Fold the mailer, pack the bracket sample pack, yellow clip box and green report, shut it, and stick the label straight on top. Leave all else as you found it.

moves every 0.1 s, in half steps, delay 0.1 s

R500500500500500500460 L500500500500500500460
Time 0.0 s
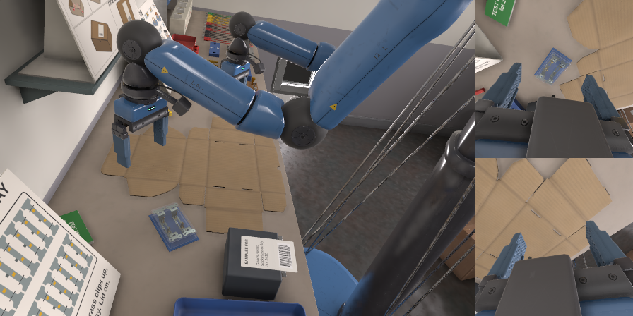C537 R512623488500600500552500585094e590571476 L465611390500600500552500585094e541575381

R526510517500500500460 L522514517500500500460
R569528540500500500460 L555536544500500500460
R599536552 L578548560
R612534551500500500460 L588548561500500500460
R614528544500500500462 L595544552500500500460
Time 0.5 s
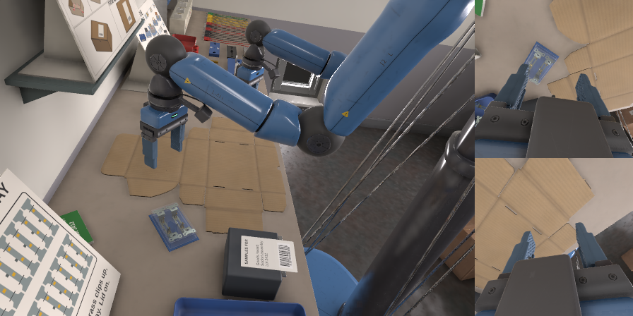C537 R527629497500600500552500585057e602577477 L477619400500600500552500585067e551579382

R615524534 L597544545502500501466
R616518524 L599542537
R619512516 L602538530
R621506508 L606534523
R623500501 L610528515
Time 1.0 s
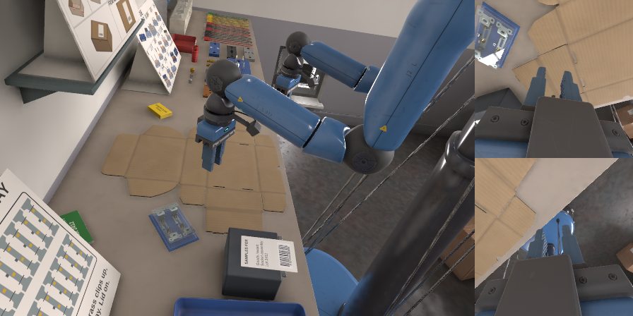C537 R560635505499600499552501585026e629583471 L505631411500600500552500585026e575583378

R591496497 L582518507
R539498497 L535508502
R504500501
hold
hold
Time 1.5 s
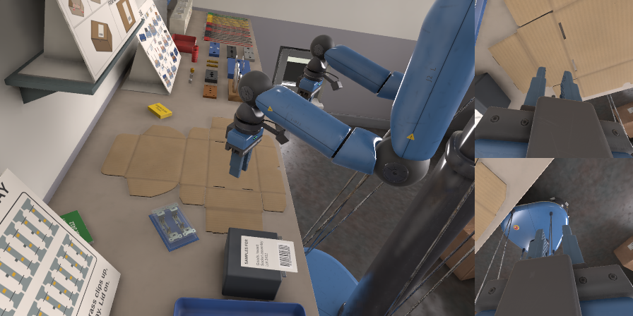C537 R576634505499600500552500585026e644582463 L520634413499600500552500585026e588582371

hold
hold
R504498499 L504496499
hold
R500500500
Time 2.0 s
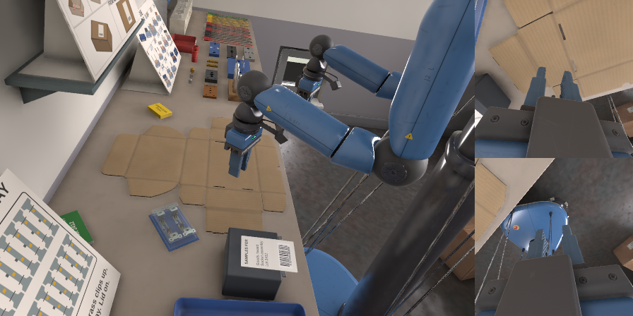C537 R576634505500600500552500585026e643582463 L519634413500600500552500585026e587582371

hold
hold
B500499501
B500496508
B500490520
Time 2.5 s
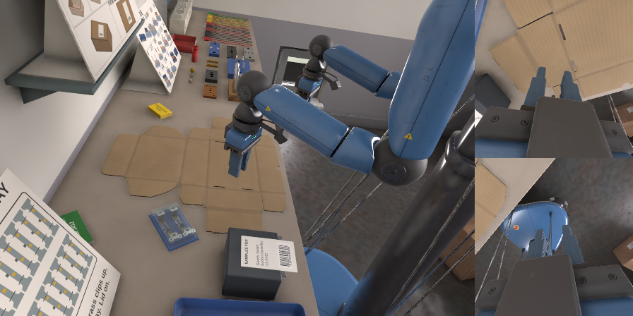C537 R576634505500600500552500586026e644582463 L519634413500600500552500586026e587582371

B500484533
B501478545
B501472555
B502468563
B502466568
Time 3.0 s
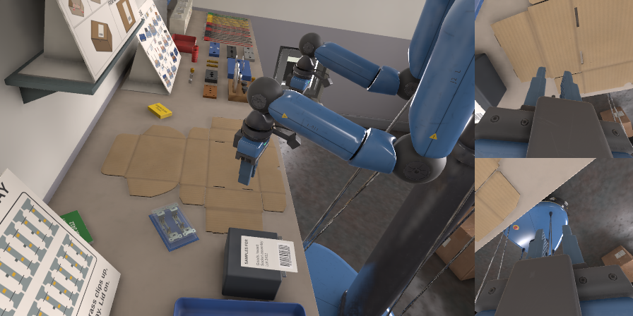C537 R566634506500600500537500593026e641582475 L526634406500600500537500593026e598582375

B502465572
B502464573
B502465571
B502467566
B502471559
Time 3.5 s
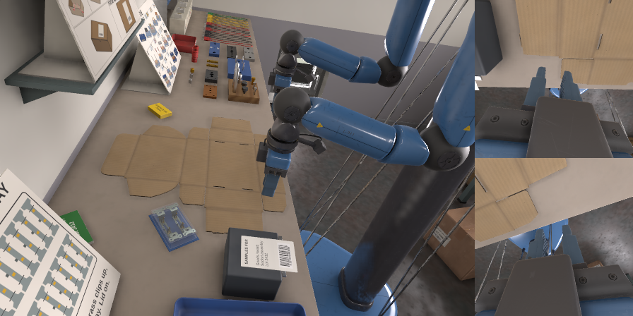C537 R551634505500600500510500599026e631582495 L540634398500600500510500599026e617582388

B501475550
B500481540
B500487527
B500494513
hold
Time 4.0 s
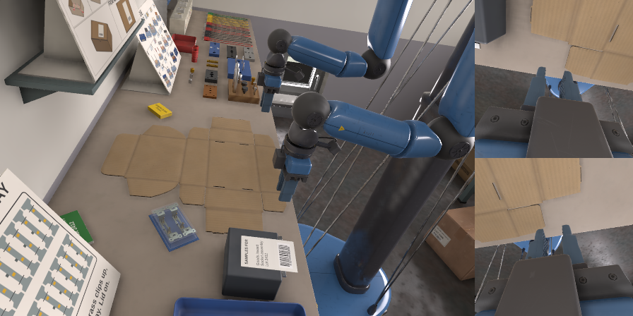C537 R542634503500600500495500600026e622582506 L548634395500600500495500600026e627582399

hold
hold
hold
hold
R503540505 L501540504
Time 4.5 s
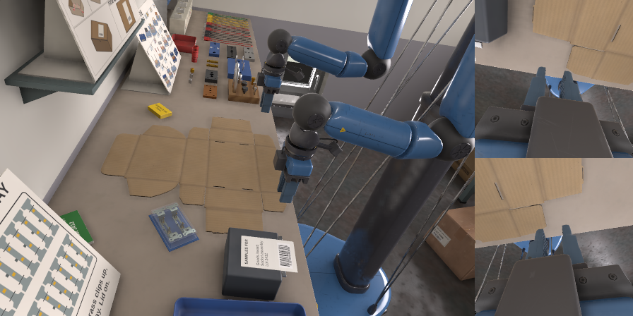C537 R542634503500600500495500600026e622582506 L548634395500600500495500600026e628582399

R504580508 L500580506
R504592508 L502592507
R502586507 L502586507500502500500
R501562504 L501562504
R502534501 L499534502
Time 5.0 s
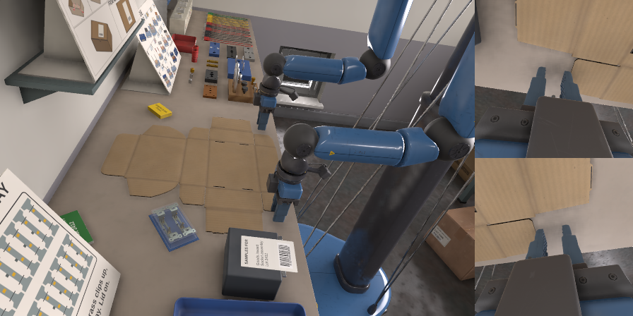C537 R543655505501600500495500600026e622582506 L548655396501600500495500600026e627582399

R502514501 L502514501
R502504501500502500500 L502504501
hold
hold
R502502494 L502502507
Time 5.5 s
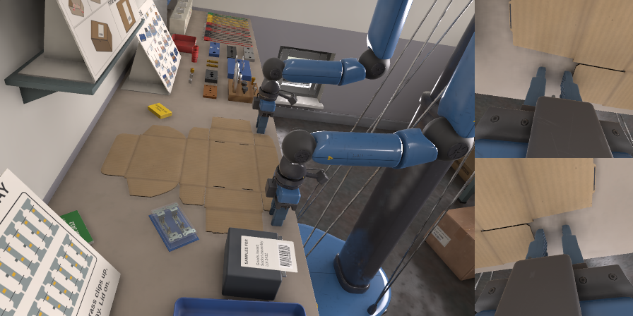C537 R543657505500600500496500600026e621582506 L548657396500600500496500600026e626582399

R502502488 L501500511
R502500488 L501500511
R500498492 L500498508
R500494494 L498492506
R500488494 L498486506
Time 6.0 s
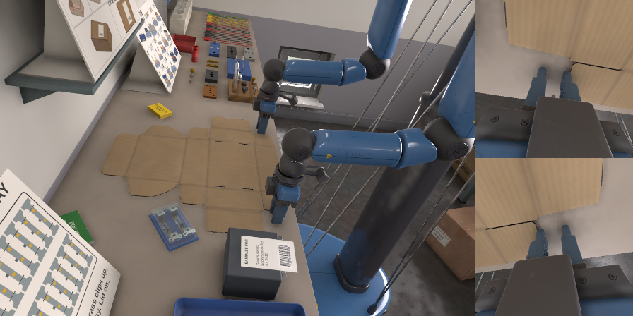C537 R543657503500600500496500600025e622582506 L548657398500600500495500600024e626582398

R500478494 L500478506
R501472490 L501472511
R500468485 L500468515
R502466482 L501466517
R501468477 L500468521
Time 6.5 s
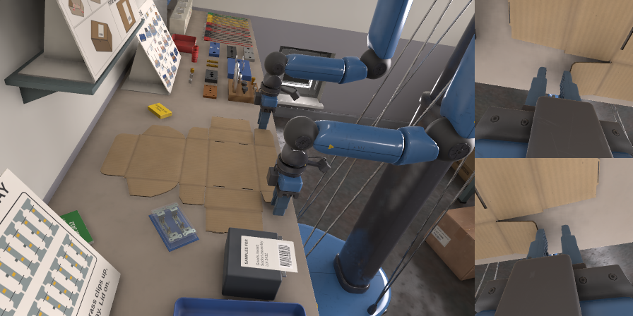C537 R543650501500600501496499600024e622582507 L548650400500600499495501600024e627582398

R501472475 L499474523
R501478475 L499480525
R502486482 L498486518
R500506513 L500504487
R498528541 L500526458
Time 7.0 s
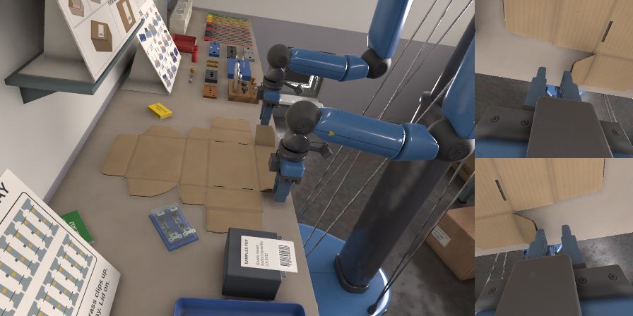C537 R544644497500600500496500600026e623582508 L548644404500600500496500600025e627582397

R498550539 L502550461
R499562523 L503564478
R500542508 L500544492
R499514502
L500500500
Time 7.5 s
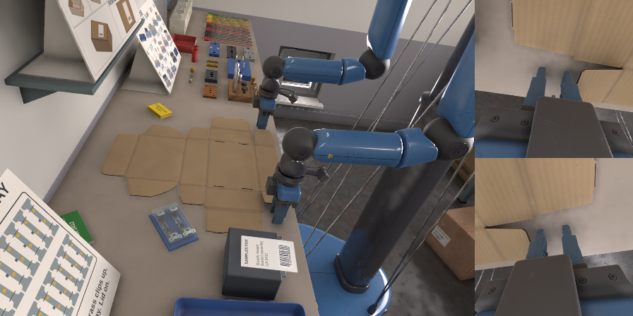C537 R543656504501600500496500600026e622582506 L548656397500600500496500600026e627582399

hold
hold
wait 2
R499500497 L499500497
hold
hold
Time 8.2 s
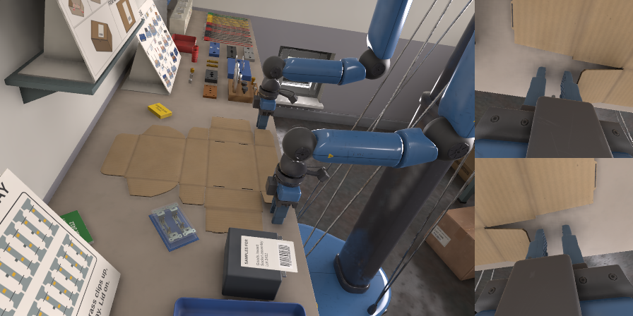C537 R543656504500600500496500600026e622582506 L548656397500600500496500600026e627582399

hold
R499496497500500500512 L500496506500500500512
R498490493 L501492511
R497478489 L500480515
R499468483 L498468518
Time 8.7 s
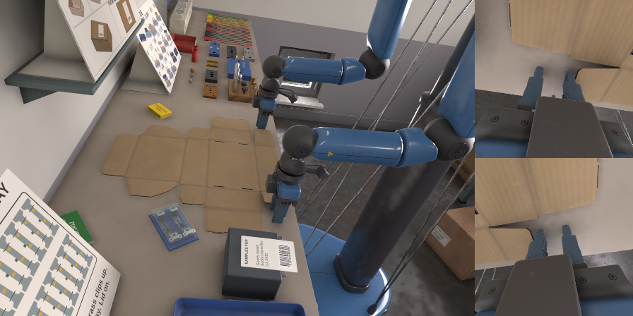C537 R543654503500600500496500600026e621582506 L548654398500600500495500600037e627582398

R501464475500498500500 L499462525
R502466465 L500466534
R503472457 L500472540
R504480453 L499478544
R502486453 L498486547
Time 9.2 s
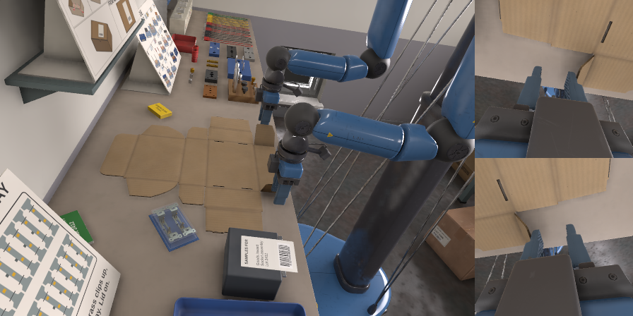C537 R543644495500600500495500600038e622582508 L548644406500600500495500600037e627582397

R501492450 L497492551
R503502444 L497502558
R503514438 L497514562
R501528442 L497528556
R502536453 L498536546
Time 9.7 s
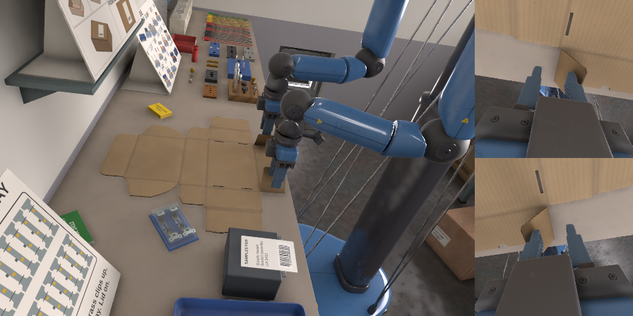C537 R544645479500600501495499600038e618582509 L547645422500600500495500600037e623582396

R501538469 L499538531
R500534481 L500536519
R501524490 L501524511
hold
R500482508 L500482492
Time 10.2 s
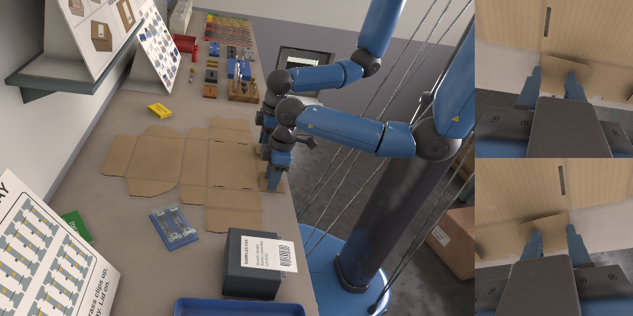C537 R544654473500600500495500600038e615583508 L547654428500600500495500600037e619583397

R500460519 L500460481
R501454532 L501454469
R500458540 L502458461
R497466543 L503466457
R498472541 L502472459
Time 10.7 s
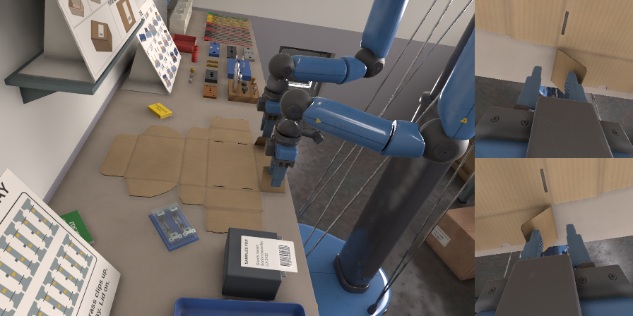C537 R544644481500600500495500600038e618582509 L547644420500600500495500600038e623582396

R499466529 L501466471
R499462510 L501462490
R499474483 L499474516
R501492465501500504500 L498492535499498504500
R502512473499500525500 L500512527499498525500
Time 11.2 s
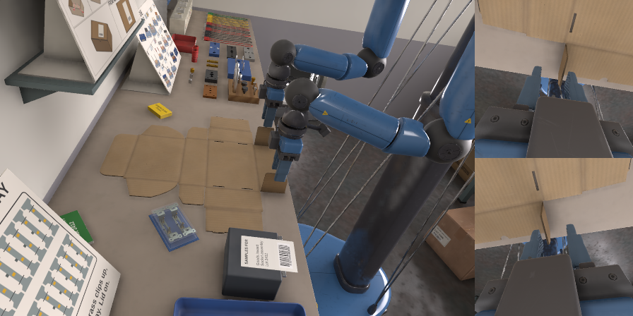C537 R544636483500600500495500600038e619582509 L547636418499600500495500600038e624582396

R503526490498502547500 L503526511498500547500
R507528498499502558500 L506528502497500558500
R508526500498500560500 L506526500498500560500
R504526501496500561500 L504526499498500560500
R500528500496500560500 L502528501498500560500
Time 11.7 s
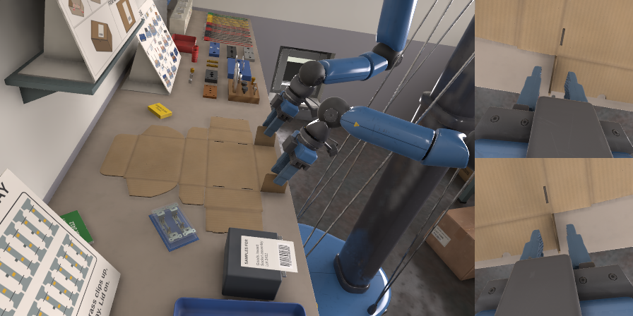C537 R545643480455589499496499600038e636578520 L548643421455589497494501600038e641579386

R501528498498498554500 L499526502498502554500
R501524498498498547500 L499524502498502547500
R503518497497498537500 L501518503501502538500
R503508497498498520500 L503508503502502521500
hold
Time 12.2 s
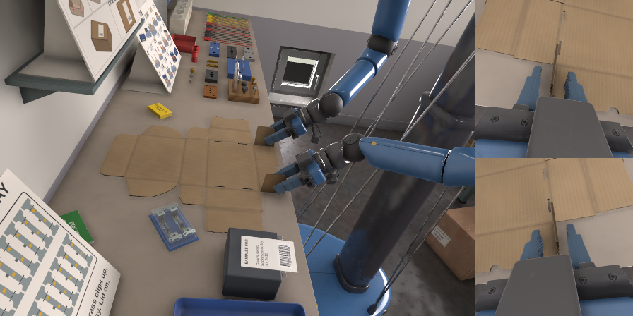C537 R545649480422563496495500600038e636574535 L548649421422562496495500600038e641575371

L500500500500500500500
hold
hold
R500500500500500500462 L500500500500500500462
hold
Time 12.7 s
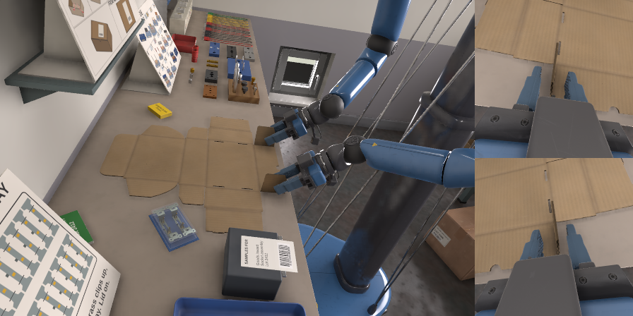C537 R545649480421562496495500600038e636574536 L548649421421561496495500600038e641575371

hold
hold
hold
hold
hold
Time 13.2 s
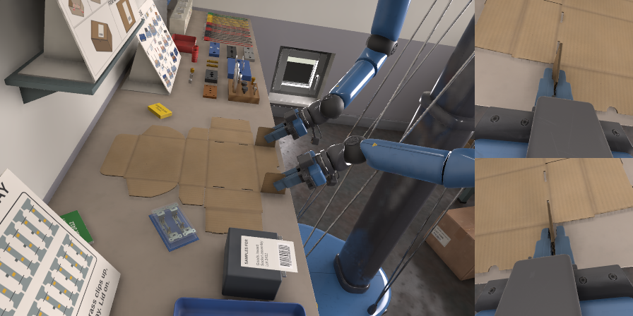C537 R545649480421561496495500600008e636574536 L548649421421561496495500600007e641575371

L501500498
R499500504502500494500 L499498497500500494500
R492496506502500480500 L490496497498500479500
R486492506502500465500 L484492497498500466500
R482490505504500455500 L482490497499498456500
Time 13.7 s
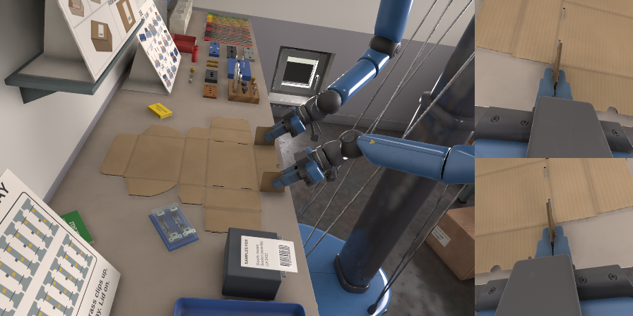C537 R544648480428569496496501600007e638574533 L546648422428569496495500600006e642575373

R482490503505498449500 L482490497501500450500
R479492502504498440500 L478492495502502440500
R475494501505498430500 L474494496500502431500
R471496499504496426500 L471496497500502425500
R470500501503498423500 L470500497503502423500
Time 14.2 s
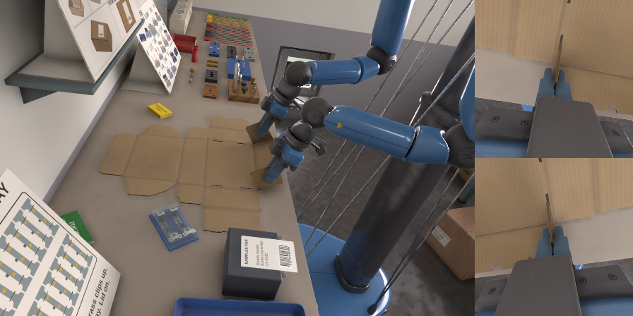C537 R538645480474597499496500600007e629580514 L541645422474597499494500600006e633581391

R468504501504498428500 L470506497504500428500
R468508501504498432500 L470510495502500432500
R475510501504498440500 L476512495500502439500
R479512502503498449500 L480514496501502448500
R483512501501500456500 L485514495501502456500
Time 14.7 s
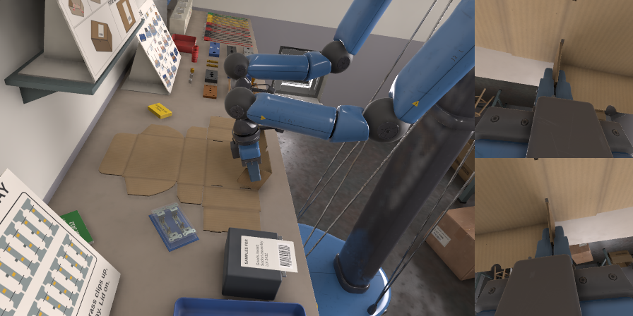C537 R530646479537593502495500600006e588579500 L533645421537593502495500600006e592579404

R487510500500500466500 L491514495502502467500
R491508501500498479500 L495512496501502477500
R499504502501498503500 L503508497500502500500
R508498502499498525500 L512502495499502525500
R516494503498498535500 L518498497498500535500
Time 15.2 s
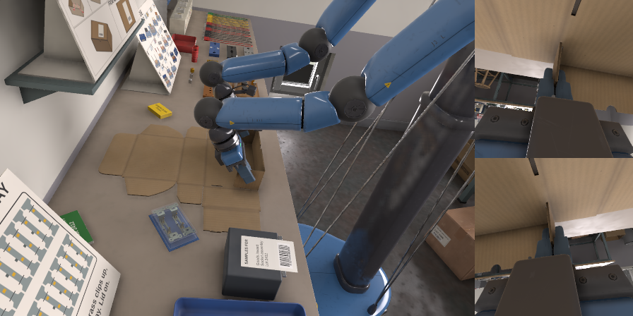C537 R528647479554584502495500600007e569572496 L530646421554584503495500600006e572571406

R520494502498500539500 L522498496498500539500
R522496503498500547500 L524500497498502547500
R524496503497498556500 L526500498497502556500
R526500504499498558500 L530502499496502560500
R528502504499498558500 L532504499497502558500
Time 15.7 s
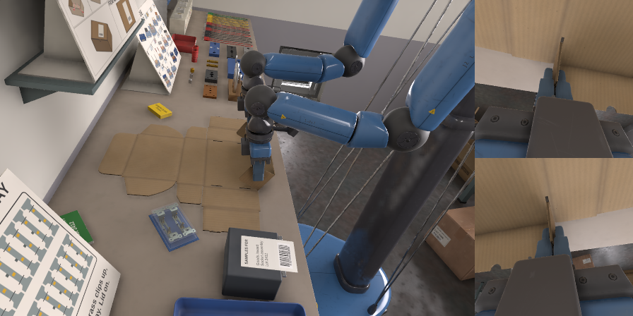C537 R533645479510600500496500600006e600582502 L536644421510600501494500600006e603582402

R524502516498498539500 L524504512498502539500
R513502531500498515500 L513504525
R503502539 L504504535499502502500
R500504540 L501504536
R504502528 L503504524
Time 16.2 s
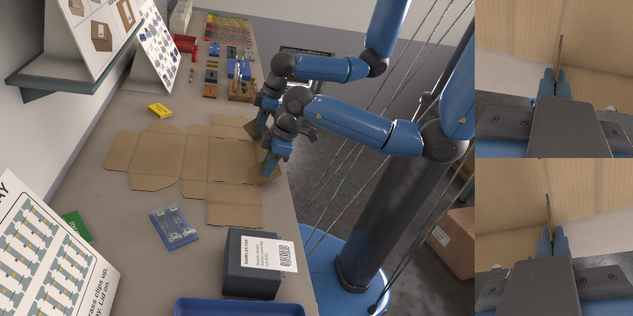C537 R537644485486599498495501600006e621582509 L540644428486599499495500600006e622583396

R506502514 L504504508
hold
R503502503
R501502503501498498519 L501504496498500499519
hold
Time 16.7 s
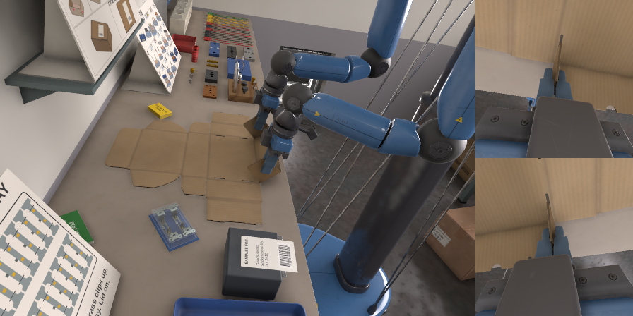C537 R538644488486599499496501600006e623582509 L540644430485599500494499600006e621583396

hold
hold
hold
hold
R498496499 L500496500
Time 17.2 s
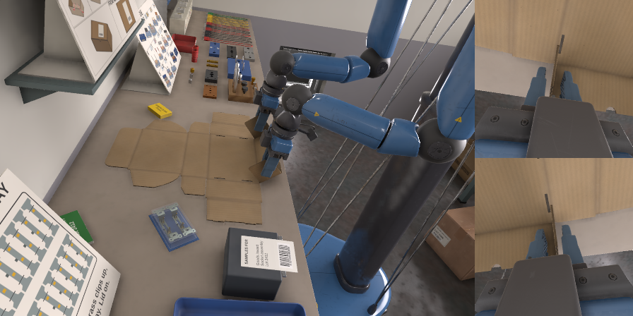C537 R538645488486599499495501600026e623582509 L541645430486599499495500600025e621583396

R489460501501500498500 L490460499501502498500
R476416503501500496500 L476414497500500494500
R452412514502500494500 L455412484500500494500
R428434528500500494500 L431436466500500494500
R410474539500500494500 L412474452500500494500
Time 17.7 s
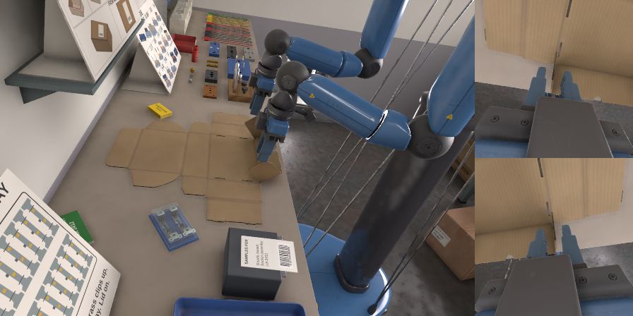C537 R530629490489599499495500600026e616583507 L533629427489599500495500600025e615583399

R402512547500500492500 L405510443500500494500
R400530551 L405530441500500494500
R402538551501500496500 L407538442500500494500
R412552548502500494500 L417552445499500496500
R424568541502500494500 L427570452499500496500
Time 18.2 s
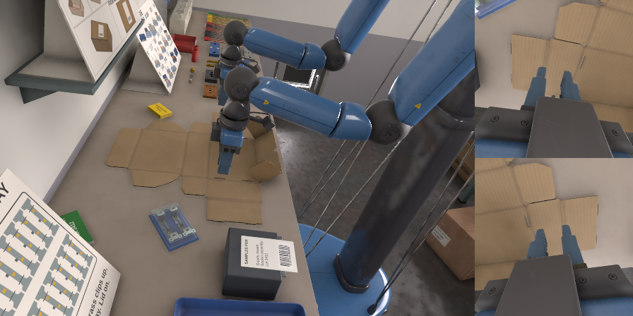C537 R503635504496600499495501600026e588580505 L507634411496600500495500600025e592579402

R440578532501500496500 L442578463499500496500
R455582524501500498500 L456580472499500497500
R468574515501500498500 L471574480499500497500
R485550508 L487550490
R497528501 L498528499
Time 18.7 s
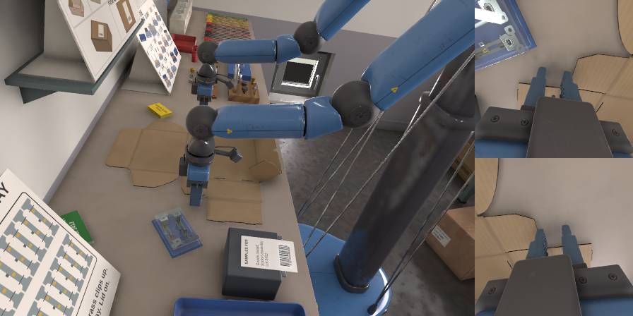C537 R489655511501600500495501600026e566571508 L495655402501600500495500600025e571570400

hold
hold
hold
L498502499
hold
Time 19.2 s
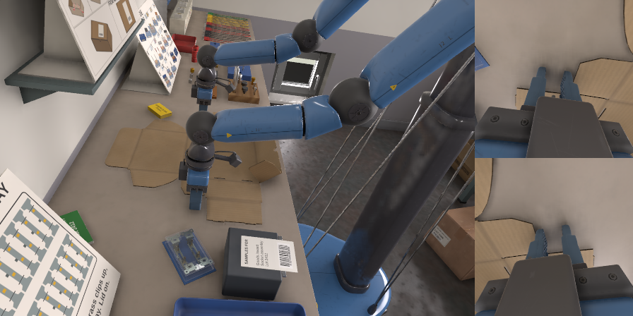C537 R489657511500600500495500600026e564569508 L495657403500600500495500600025e569569400

hold
R499502496 L495500509
R498502493500502500500 L493500517
R498500493 L493500515
R500500494 L498498508
R499494496 L500494506
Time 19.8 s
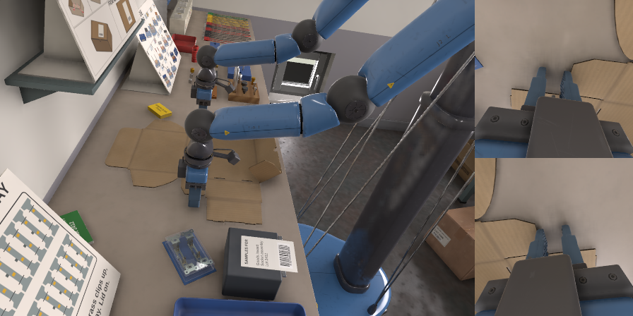C537 R489657510500600500496500600025e564569507 L494657405500600500495500600025e568568401

R502488494 L501488504
R502478492 L500478506
R501472490 L499470510
R500468487 L500468515
R501466484 L501466517
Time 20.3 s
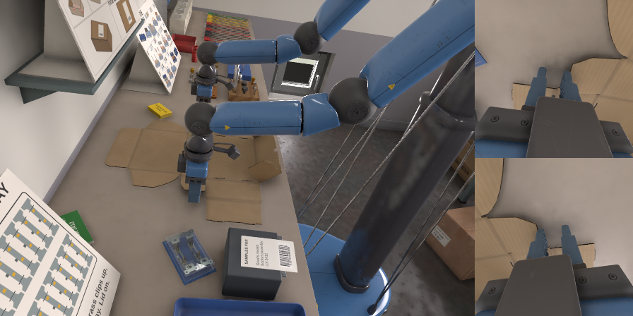C537 R489653509500600501496499600024e566571507 L494653406500600499495501600024e570570401

R502468480 L500468521
R501474477 L499474523
R501480475 L499480525
R502486482 L500486519
R501506511 L502504488
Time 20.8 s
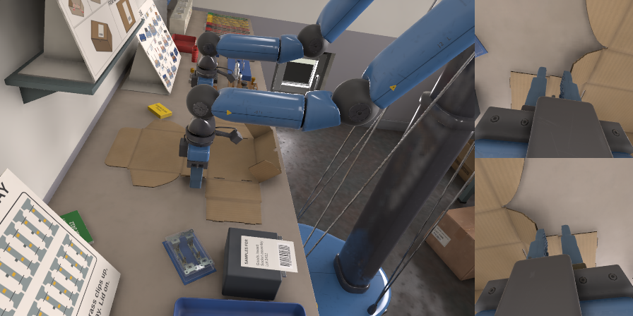C537 R489644505500600501496499600024e568572505 L494644410500600499495501600024e571570403

R498528541 L502528459
R496550539 L502552461
R500562521 L501564477
R501544509 L501542490
L501512496
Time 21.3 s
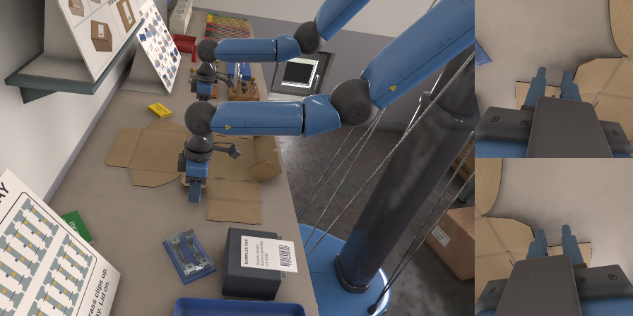C537 R489654511500600500496500600026e565570508 L494654404500600500495500600025e569569401

hold
L502498501
hold
R502500501
R501498498500500500512 L499498504500502500512
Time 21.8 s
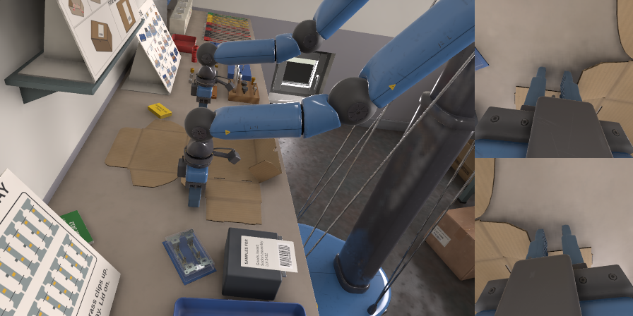C537 R489655511500600500496500600026e564570508 L494655403500600500495500600025e569569400

R500496494 L498496508
R501486490 L498486512
R502472486 L500472515
R502464480 L500464521
R501464469 L501464532
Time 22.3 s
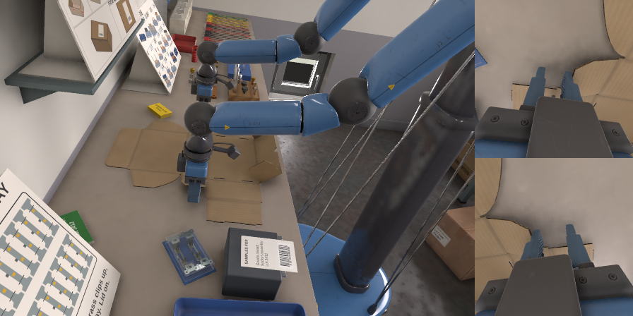C537 R489652509500600500496500600036e566571507 L493652405500600499496501600034e570570401

R503470463 L500470540
R503476457 L499476544
R502482453 L497484549
R500488452 L497488549
R502496446 L498496554
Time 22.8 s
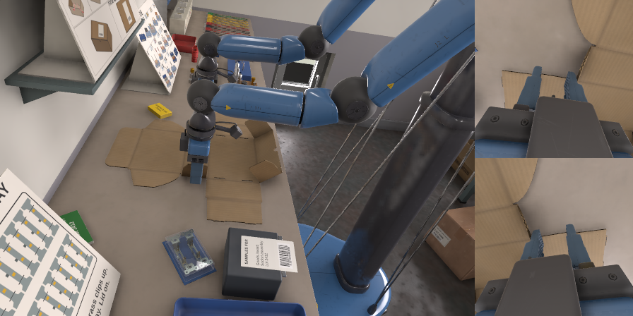C537 R490644499500600500496500600037e569572504 L493644416500600500496500600037e571570405

R502508440 L498508560
R502520440 L499520558
R502532446 L499532552
R502538461 L500538540
R501538475 L500538527
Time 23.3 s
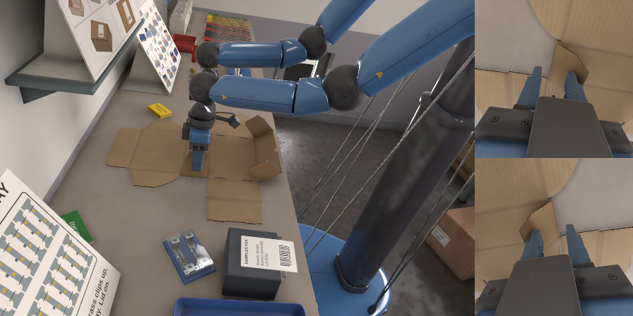C537 R490647484500600500496500600037e567571498 L493647431500600499496501600037e567566412

R500530485 L500530515
R500518492 L500518506
R501496503 L499496497
R500468513 L500468487
R501454525 L504454474
